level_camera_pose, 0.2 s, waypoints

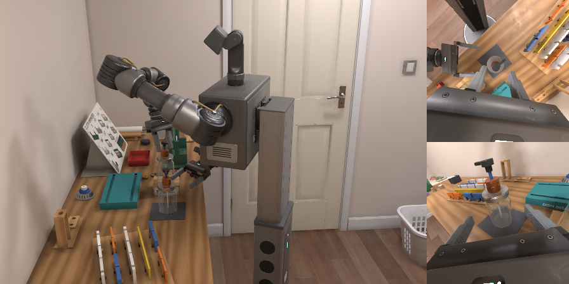R -145 905 1840, -68 24 -69, -71 0 71, 110. L -206 719 1777, 18 96 -21, -76 0 -65, 48. Base. Camera 1016, 0 37 93, 100 1 0
R464726710432524431429500571110 L449680694518596479424500435048 B500500500

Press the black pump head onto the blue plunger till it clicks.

R466723712432524431429500571110 L448680695518596479424501435048
